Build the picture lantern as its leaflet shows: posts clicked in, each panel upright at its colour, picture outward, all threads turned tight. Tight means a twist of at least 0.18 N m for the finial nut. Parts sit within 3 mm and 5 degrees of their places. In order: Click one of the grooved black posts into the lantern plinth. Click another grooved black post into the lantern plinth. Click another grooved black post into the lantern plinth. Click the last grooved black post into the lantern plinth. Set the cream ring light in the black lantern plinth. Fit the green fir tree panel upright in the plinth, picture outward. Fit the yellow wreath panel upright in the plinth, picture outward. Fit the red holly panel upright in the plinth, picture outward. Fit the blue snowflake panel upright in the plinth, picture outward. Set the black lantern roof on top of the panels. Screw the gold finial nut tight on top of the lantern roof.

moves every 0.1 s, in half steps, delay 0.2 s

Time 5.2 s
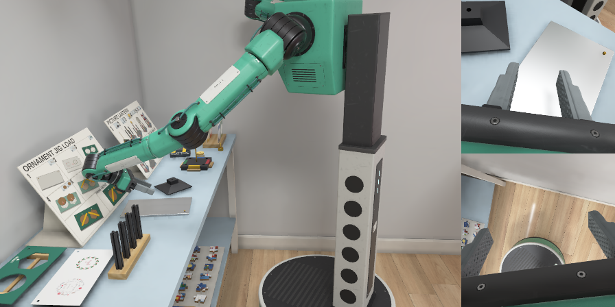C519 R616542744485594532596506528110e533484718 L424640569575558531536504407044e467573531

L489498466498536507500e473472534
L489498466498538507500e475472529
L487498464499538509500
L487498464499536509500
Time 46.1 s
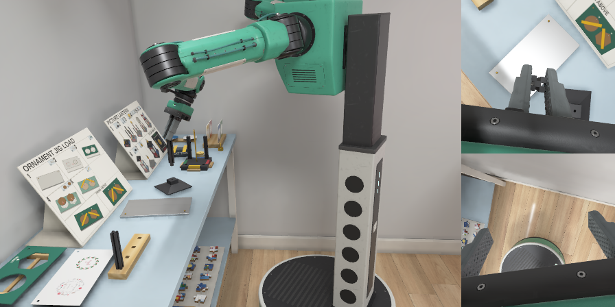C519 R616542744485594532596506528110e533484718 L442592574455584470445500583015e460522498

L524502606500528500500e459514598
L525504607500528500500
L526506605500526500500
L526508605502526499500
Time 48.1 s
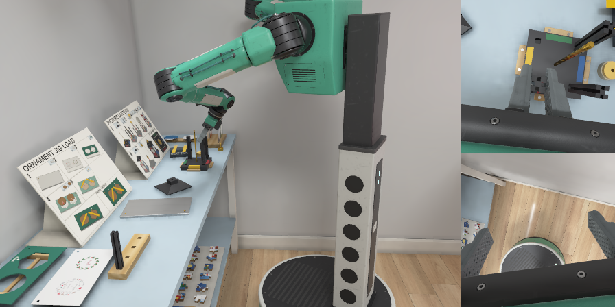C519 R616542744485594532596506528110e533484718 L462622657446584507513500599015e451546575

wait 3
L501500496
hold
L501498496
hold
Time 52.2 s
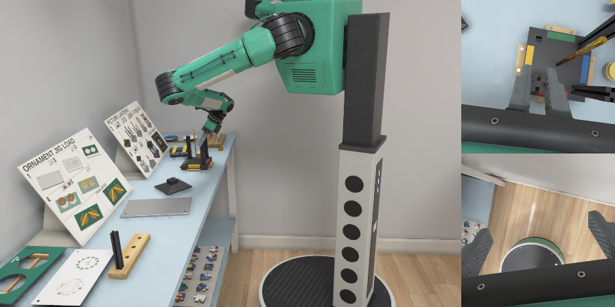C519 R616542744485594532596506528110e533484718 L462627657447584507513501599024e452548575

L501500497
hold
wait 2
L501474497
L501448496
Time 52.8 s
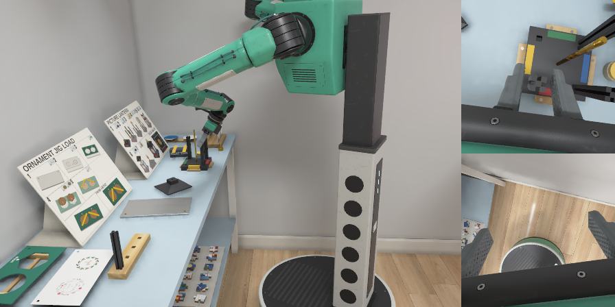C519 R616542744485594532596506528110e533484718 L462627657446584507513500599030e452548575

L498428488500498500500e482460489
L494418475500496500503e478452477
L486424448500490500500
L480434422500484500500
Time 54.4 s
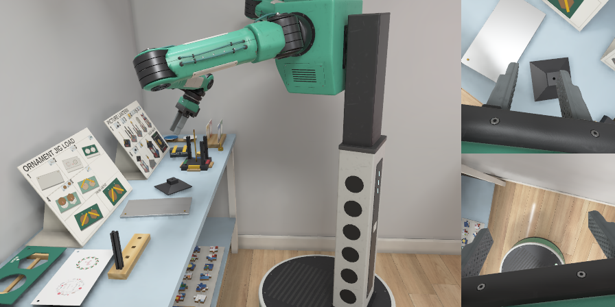C519 R616542744485594532596506528110e533484718 L444593591449583478460500592044e450526517

L479488393498474501500
L479488393500474500500
L482488395500474500500
L484490394498474501500
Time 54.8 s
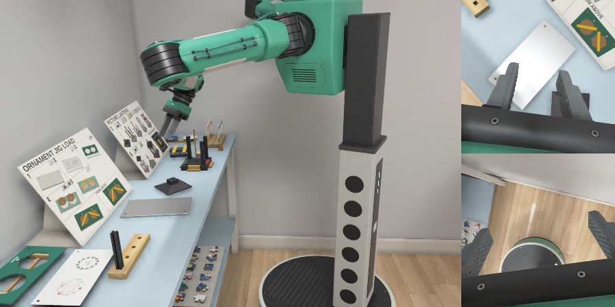C519 R616542744485594532596506528110e533484718 L439590567454583468443500582044e461521497

L482492395499474503500
L481492393499474503500
L484492394498474501500
L484496394498474501500
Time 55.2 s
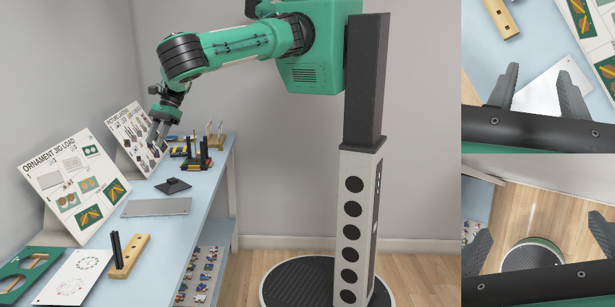C519 R616542744485594532596506528110e533484718 L434589543461582459428500569044e474516481

L484498396498476501500
L484500394498476501500
L484502396501474502500e544490474
L485504398501474502500e537496476
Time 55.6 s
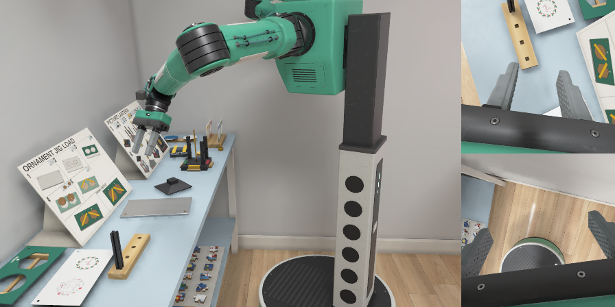C519 R616542744485594532596506528110e532484718 L429589516471582450414501552044e490510469

L484508396498474501500e532496482
L484514396498474501500
L486520400498476501500
L484524402498476501500
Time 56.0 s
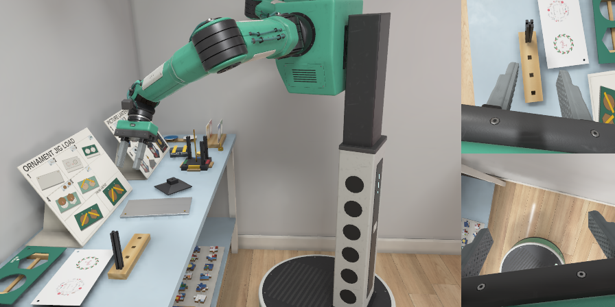C519 R616542744485594532596506528110e532484718 L426591496480582446407500536044e497509465

L486536406498478501500
L488546414499482503500
L491558436501486502500
L494562460500492500500
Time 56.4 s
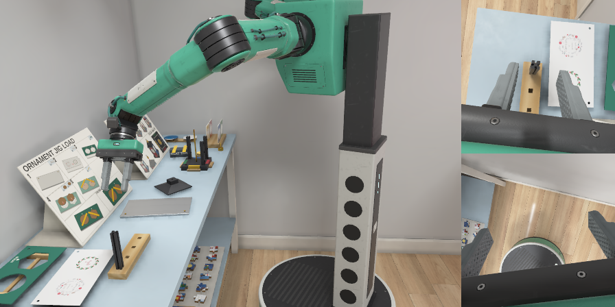C519 R616542744485594532596506528110e532484718 L422600471490581442401500517044e498508464

L498558482
L501548497
L503530503
L505516503
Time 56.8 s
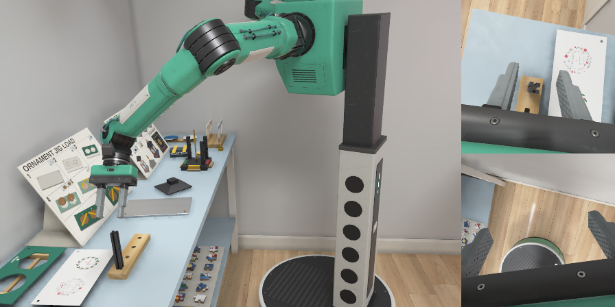C519 R616542744485594532596506528110e533484718 L420612466493581442401501513044e493510467

L503504501
L503500501
hold
hold
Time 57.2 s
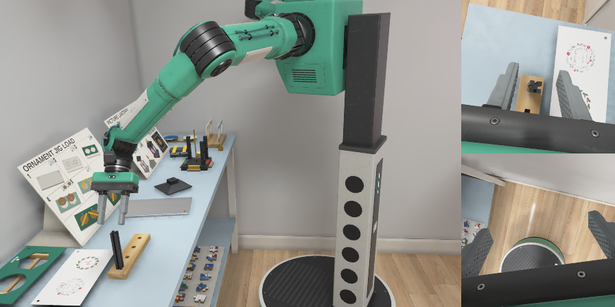C519 R616542744485594532596506528110e533484718 L421616466493581442401501513044e490511468

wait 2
L503496503
hold
L503496503
hold
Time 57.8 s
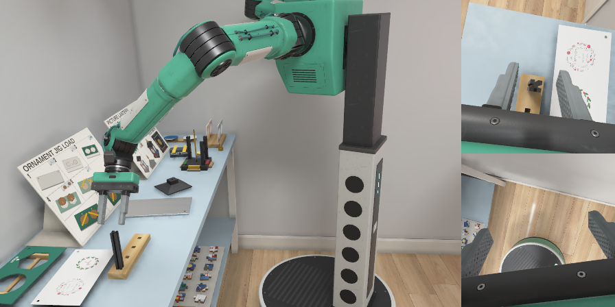C519 R616542744485594532596506528110e533484718 L421616466492581442401501514044e490511469

hold
hold
L502516499501500502490
L501536502501500502488
L499544503
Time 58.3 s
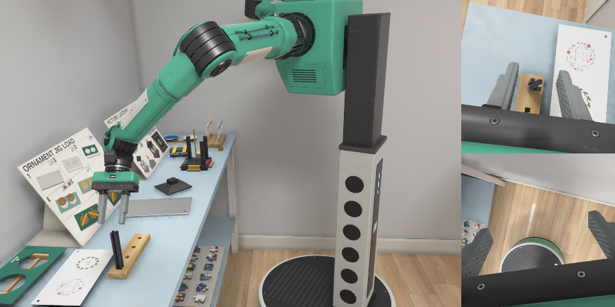C519 R616542744485594532596506528110e533484718 L420616467492581442401500513040e490512469

L500540500
L503528501
L504514501
L504504501
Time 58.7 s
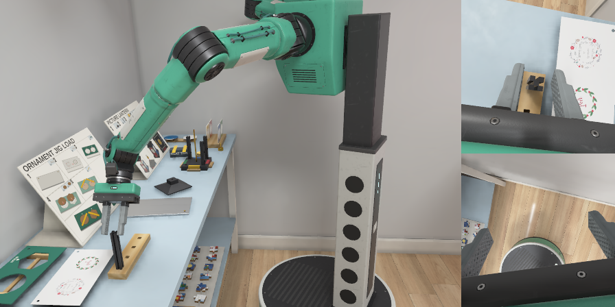C519 R616542744485594532596506528110e532484718 L420626467492581442401500513032e485515472

hold
hold
L502498499498500501468
hold
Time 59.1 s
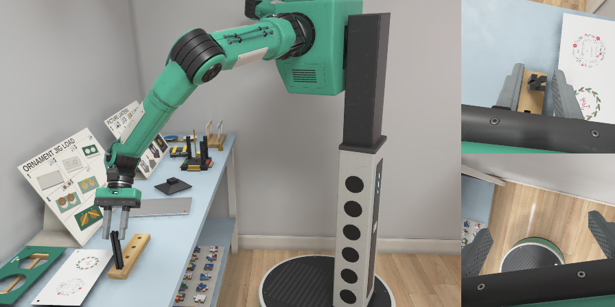C519 R616542744485594532596506528110e533484718 L420627467492581442401500514032e484515473

L504496501500500500500
hold
hold
hold
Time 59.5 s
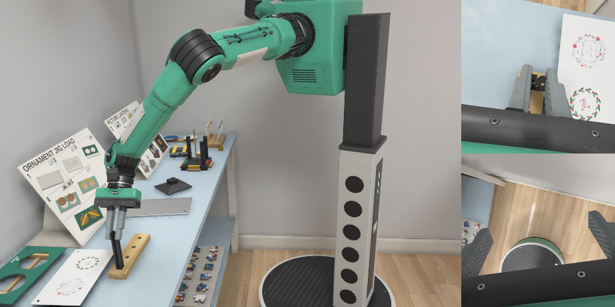C519 R616542744485594532596506528110e533484718 L420627467492581442401500514015e484515473

L502474499
L503448501
L504428513500502500500
L507418529500504500500
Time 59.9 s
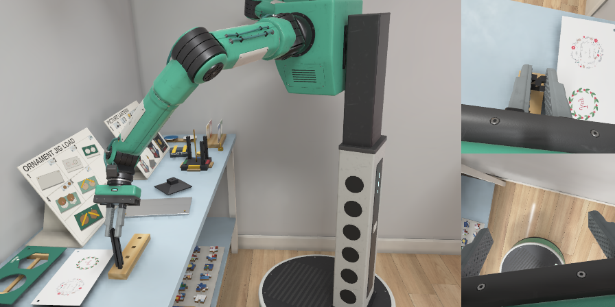C519 R616542744485594532596506528110e533484718 L420623467492581442401500513015e485514472

L508422554500510500500e528490481
L509434577500516500500e519498488
L510448593500522500500
L510460600500524500500
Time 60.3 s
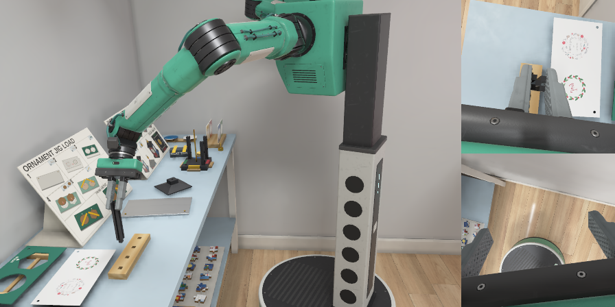C519 R616542744485594532596506528110e533485718 L421607476488581443402500519015e493510467

L511470603499526498500
L512476605499526498500
L512480605500526500500
L514482605500524500500
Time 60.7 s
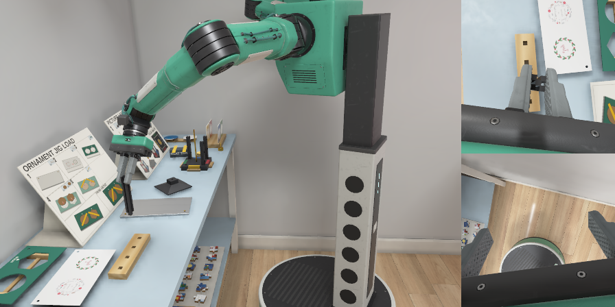C519 R616542744485594532596506528110e532485718 L423599498478581446407500537015e493510467

L514484607500526500500
L512486605500526500500e449514532
L512488607500524500500e445514540
L512488607500524500500e441514547
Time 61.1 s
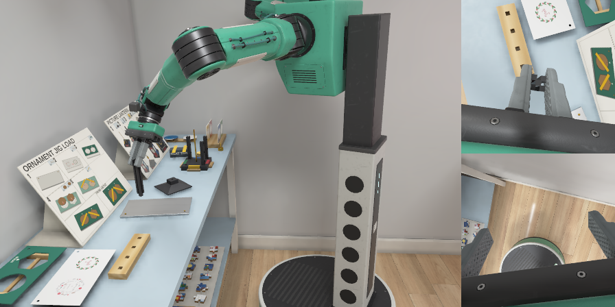C519 R616542744485594532596506528110e532485718 L426596521468581451417500555015e485513472

L514490607500526500500e444512549
L514490607500526500500
L514492607500526500500
L514492607500526500500
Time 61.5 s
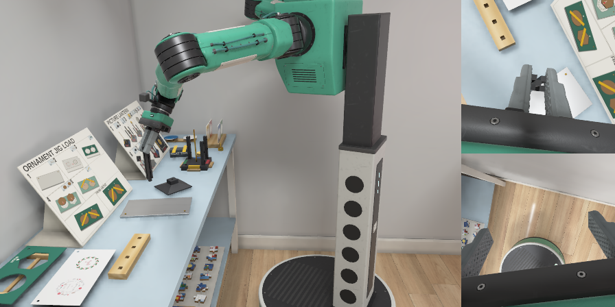C519 R616542744485594532596506528110e532484718 L428594545459581458429500570015e473516482

L515492608501526502500
L514492607503526501500
L514494607502526499500e452510580
L514498607500524500500e451508586
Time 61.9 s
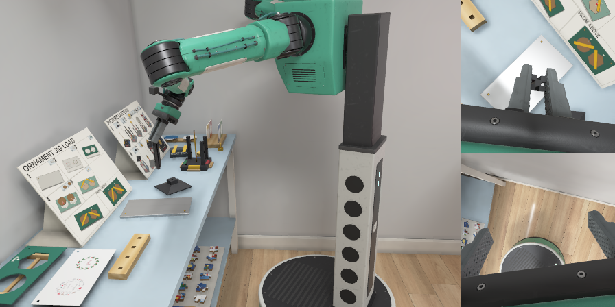C519 R616542744485594532596506528110e533484718 L431592572450581468446500584015e459521500

L515500608500526500500
L515502608500526500500
L515502608500526500500
L517504608500526500500
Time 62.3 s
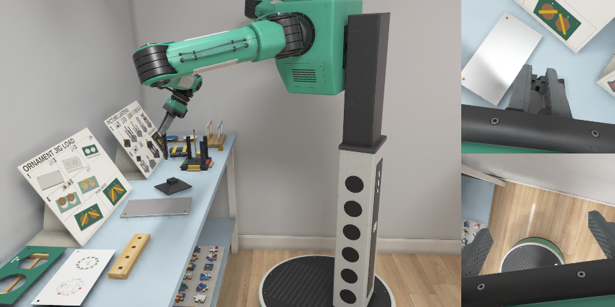C519 R616542744485594532596506528110e533484718 L434592593446581477462500592015e451523514

L516508606502526499500
L516512606502526499500e484508589
L516514604501526502500
L516516604501526502500
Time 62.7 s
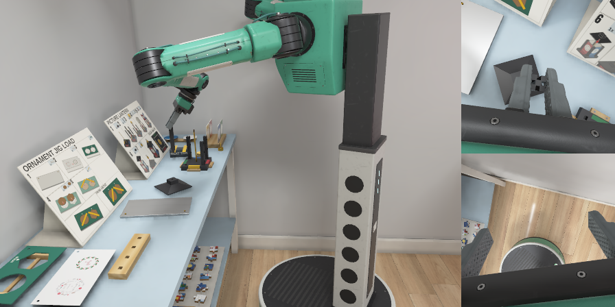C519 R616542744485594532596506528110e533484718 L437595621443581490483501599015e444527539

L516522604502526499500
L515528602502526499500
L514540594500522500500
L514552586500520500500
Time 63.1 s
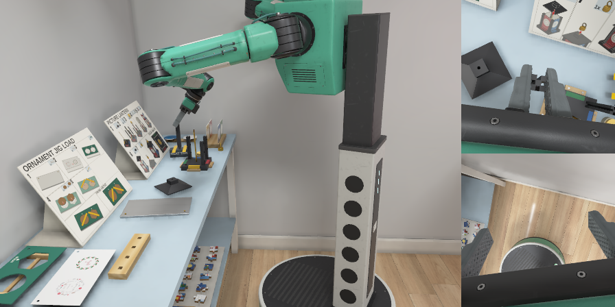C519 R616542744485594532596506528110e533484718 L440600644441581501502500600015e444530558

L511562562502514499500
L507566536502508499500e514532540
L502558514
L501548502
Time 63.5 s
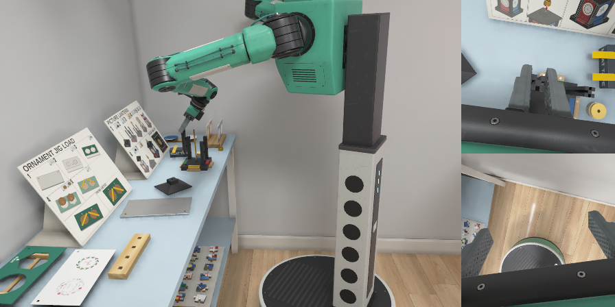C519 R616542744485594532596506528110e533484718 L443613659442581507513501599015e447537571

L501532497
L501518496
L501508496
hold
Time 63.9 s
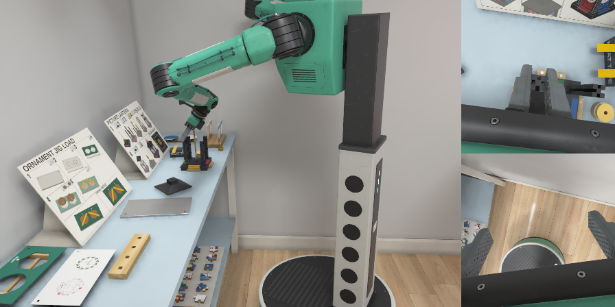C519 R616542744485594532596506528110e533484718 L443622660442581508514500599015e449542573

L501498497
hold
hold
hold
L501498497
L501498496
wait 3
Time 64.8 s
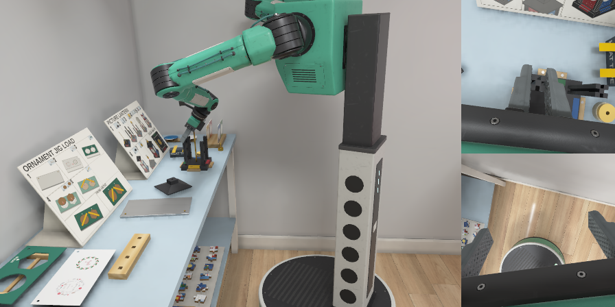C519 R616542744485594532596506528110e533484718 L442622659442581508513500599015e449542572

L497504499
L496508499
L497508499
L501506497
L501508497
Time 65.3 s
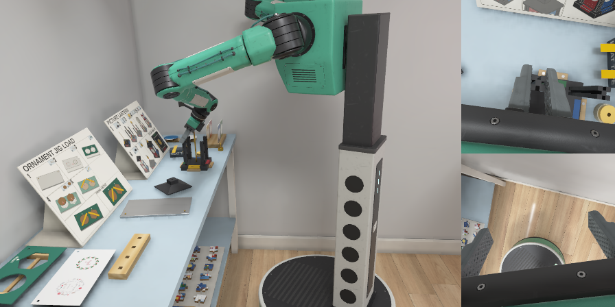C519 R616542744485594532596506528110e533484718 L442623659442581508513500599015e449542572

L501508497
L501506497
L501506497
hold
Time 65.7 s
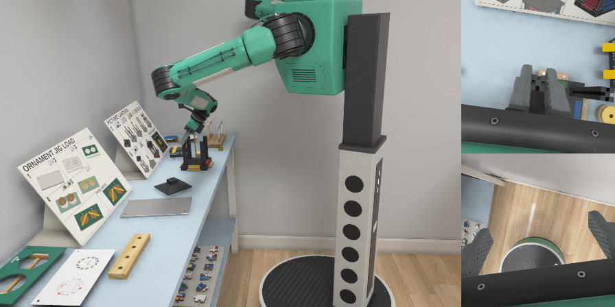C519 R616542744485594532596506528110e533484718 L442625659442581508513500599015e449543573

hold
hold
L501502497
L501508497
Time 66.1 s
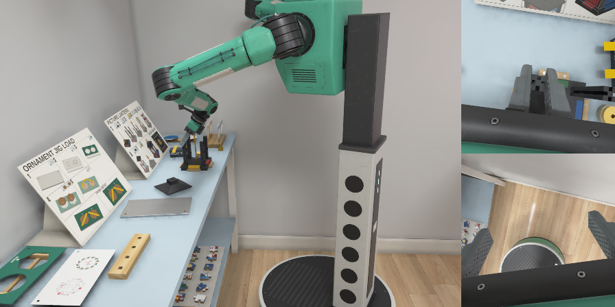C519 R616542744485594532596506528110e533484718 L442626659442581508513500599015e449544573

L501514497
L501518497
L499524498
L499526498
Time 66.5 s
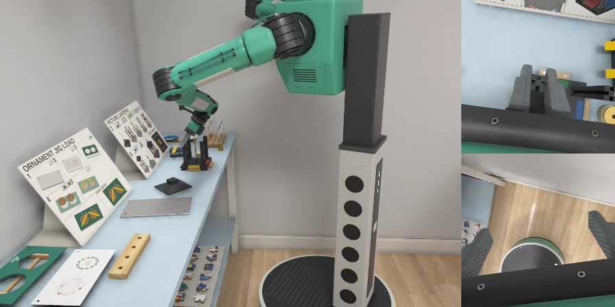C519 R616542744485594532596506528110e533484718 L442627659442581508513500599015e450544573

hold
L501526496499500498500
hold
hold
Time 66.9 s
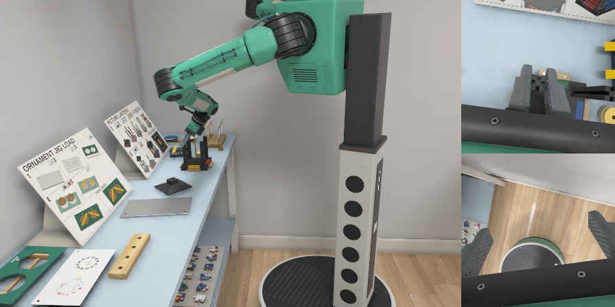C519 R616542744485594532596506528110e532485718 L442627659441580508513500599015e450545573

L501512497
L501498497
L501490497
L501486497
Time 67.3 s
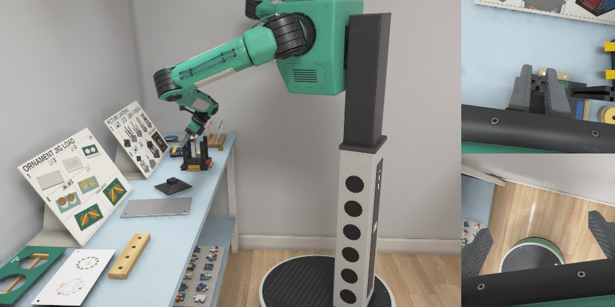C519 R616543744485594532596506528110e532485718 L442627659441580508513500599015e450545573

hold
hold
hold
hold
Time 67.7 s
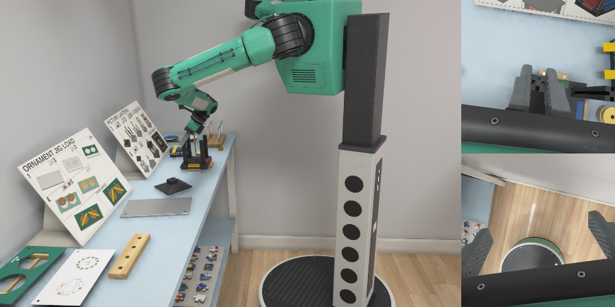C519 R616542744485594532596506528110e533484718 L442626659442581507513501599015e449544573

L501502497
L501508497500500500515
L501506497
hold
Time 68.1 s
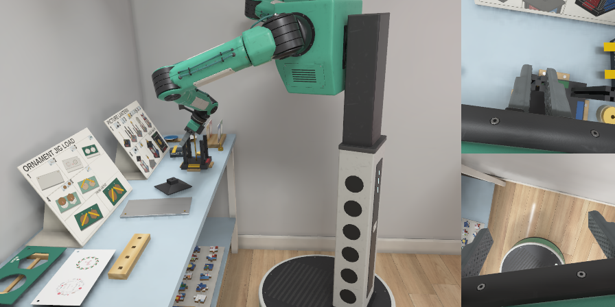C519 R616542744485594532596506528110e533484718 L442626659442581508513500599017e450544573

hold
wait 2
L501476497
L502454499
L504438505e490468501
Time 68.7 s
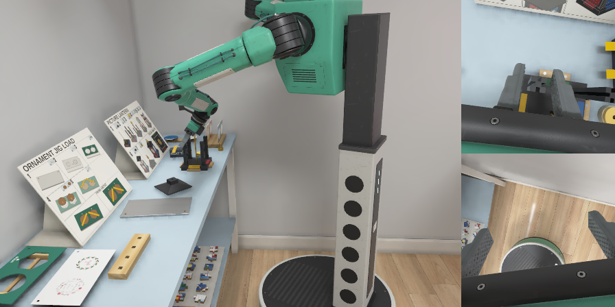C519 R616542744485594532596506528110e533484718 L442627659442581507513501599030e450545573

L510434518500498500508e493466517
L518440545499494498500e503478545
L526456569499490498513e516492572
L532480582499488498500e528504592
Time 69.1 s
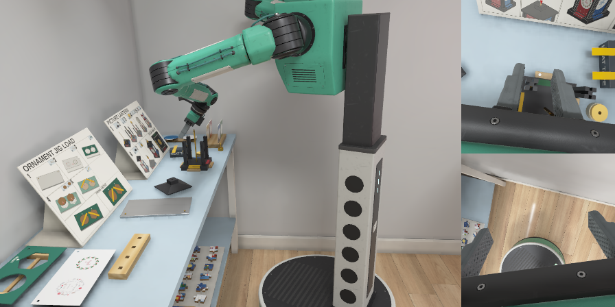C519 R616542744485594532596506528110e533484718 L443613663442581507512500599038e448537577

L535500585501486496513e540518596
L536522581501484496500e550528593
L535544573501486497506e557534589
L530562562501488497500
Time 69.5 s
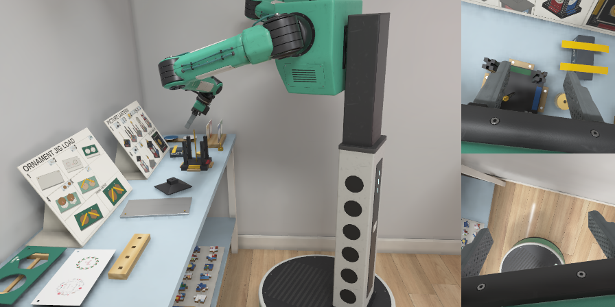C519 R616542745485594532596506528110e533484718 L450610681444583501502500600064e457540597

L526572551501488497500
L518572532
L512568517
L504554505
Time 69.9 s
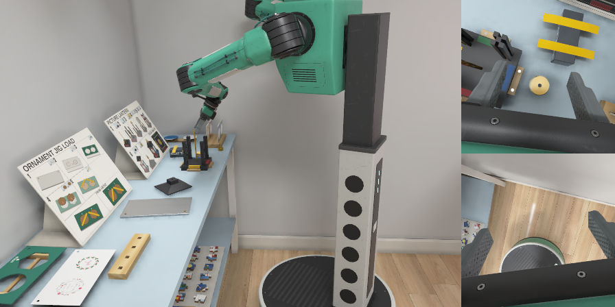C519 R616542744485594532596506528110e533484718 L456623694446584495493501600070e467547609

L501542497
L499528498
L499516498
L501506497
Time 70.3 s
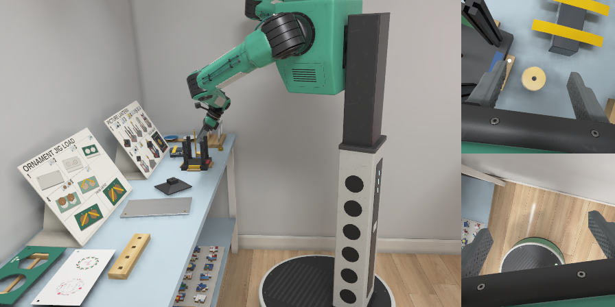C519 R616542744485594532596506528110e533484718 L457635696446584495492501600070e474554613

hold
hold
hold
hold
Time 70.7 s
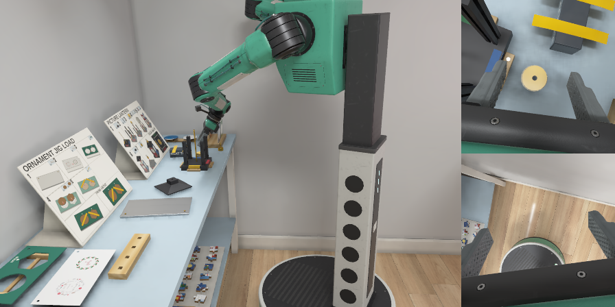C519 R616542744485594532596506528110e533484718 L457638696446584496492500600070e475555613

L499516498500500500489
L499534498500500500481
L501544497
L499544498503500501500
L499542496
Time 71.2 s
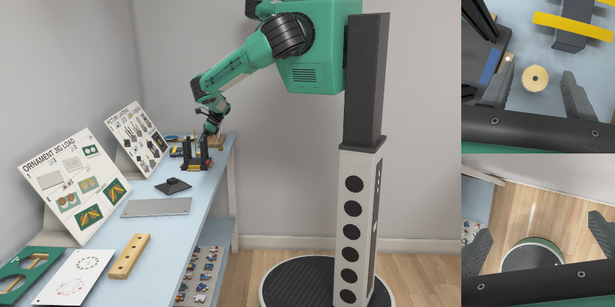C519 R616542744485594532596506528110e533484718 L457643697446584495492501600051e478559614

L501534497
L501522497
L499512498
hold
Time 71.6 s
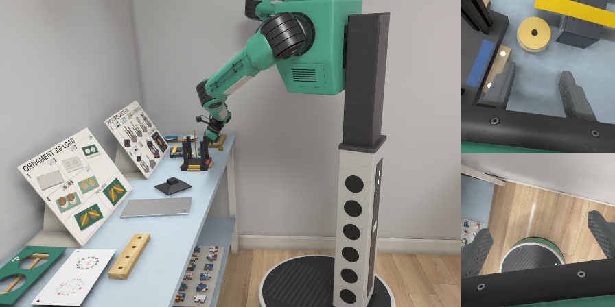C519 R616542744485594532596506528110e533484718 L457652696446584496492500600051e482562616

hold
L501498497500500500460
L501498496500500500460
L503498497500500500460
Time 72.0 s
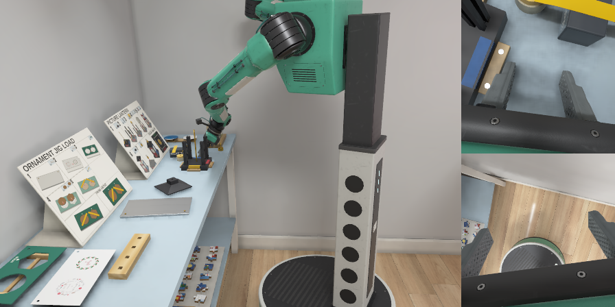C519 R616542744485594532596506528110e533484718 L457653697445584496492500600050e484563616

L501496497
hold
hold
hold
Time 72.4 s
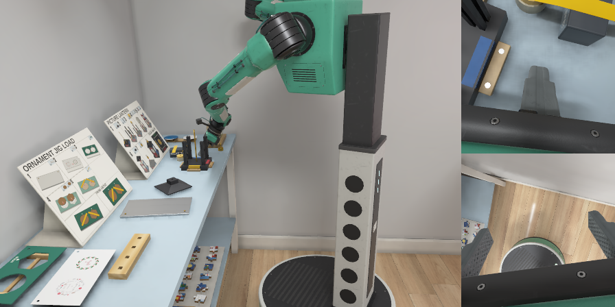C519 R616542744485594532596506528110e533484718 L457653697445584496492500600000e484563616

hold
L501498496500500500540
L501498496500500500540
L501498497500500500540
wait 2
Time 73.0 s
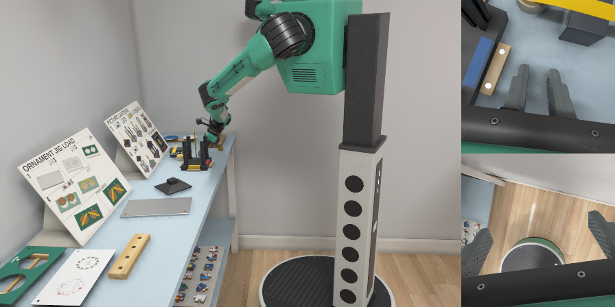C519 R616542744485594532596506528110e533484718 L457653696445584496492500600043e484563616

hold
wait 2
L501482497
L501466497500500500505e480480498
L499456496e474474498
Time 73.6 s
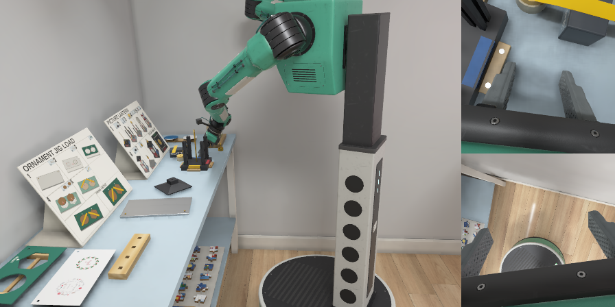C519 R616542744485594532596506528110e533484718 L457653696445584495492500600051e484563616

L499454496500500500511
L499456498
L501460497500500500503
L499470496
